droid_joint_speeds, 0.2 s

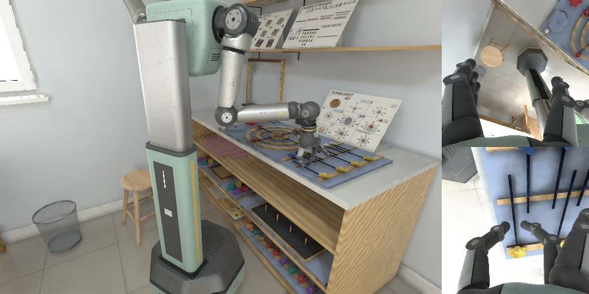R joints -10 -11 55 114 50 -96 -76, 188 -515 852, 9 -5 -99, 87 -48 10, 18, tips 0 -19 145, 23 102 129, 0 17 146, -23 103 129. L joints 161 52 -139 121 -84 39 -127, 410 330 1314, 0 0 -100, 0 -100 0, 126, tips 0 76 145, 23 -74 147, 0 -74 147, -23 -74 147. Torso joints 887. Base. Camera -786 -691 1308, 78 50 -38, 54 -84 -2

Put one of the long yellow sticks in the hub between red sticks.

[-0.07, 0.12, -0.17, -0.06, 0.50, -0.04, -0.31, 0.87, 0.000, 0.000, 0.000, 0.000, 0.000, 0.000, 0.000, -0.007, -0.003, 0.000, 0.000, 0.000, 0.00, 0.00, 0.00, 0.00, 0.00, 0.00, 0.00, 0.00, 0.000, 0.000, 0.000, 0.000, 0.000, 0.000, 0.000, 0.000, 0.000, 0.000, 0.000, 0.000, -0.001, 0.000, 0.000, 0.00]
